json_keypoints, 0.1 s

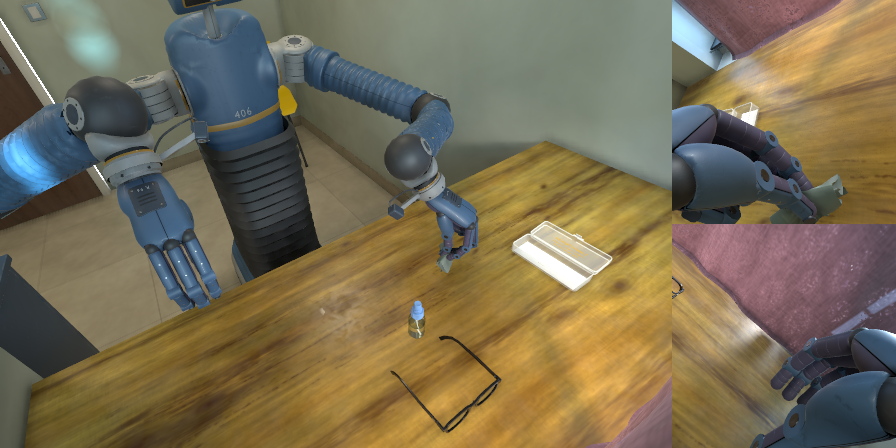R 881 -283 299, 0 0 -100, 100 0 0, 70, tips 15 -1 143, 23 84 142, 6 84 142, -10 85 137. L 908 174 92, -3 -1 -100, -78 -63 3, 0, tips 14 -33 144, 23 -48 142, 6 -48 142, -10 -36 57. Camera 1292 -246 660, -70 31 -65, 49 86 -11
{"right": {"points": [880.2, -283.2, 419.3, 835.6, -283.1, 299.2, 925.6, -282.9, 299.5], "thumb": [14.8, -1.1, 142.5], "index": [23.1, 84.1, 142.2], "middle": [6.0, 83.8, 142.2], "ring": [-10.4, 84.7, 137.2]}, "left": {"points": [911.2, 175.7, 212.2, 899.9, 168.2, 92.5, 915.4, 180.8, 91.9], "thumb": [14.3, -33.2, 144.2], "index": [23.1, -47.9, 141.8], "middle": [6.1, -47.8, 141.6], "ring": [-9.6, -36.2, 57.5]}}

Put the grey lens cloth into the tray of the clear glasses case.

{"right": {"points": [880.2, -283.5, 419.5, 835.5, -283.3, 299.3, 925.7, -283.1, 299.7], "thumb": [14.6, -1.4, 141.9], "index": [23.1, 84.3, 142.2], "middle": [6.0, 83.9, 142.1], "ring": [-10.5, 84.7, 137.2]}, "left": {"points": [913.9, 181.0, 212.3, 902.5, 173.5, 92.7, 917.8, 186.4, 92.1], "thumb": [16.0, -46.4, 143.1], "index": [21.8, -42.5, 139.6], "middle": [5.8, -42.4, 139.1], "ring": [-9.7, -36.2, 57.4]}}
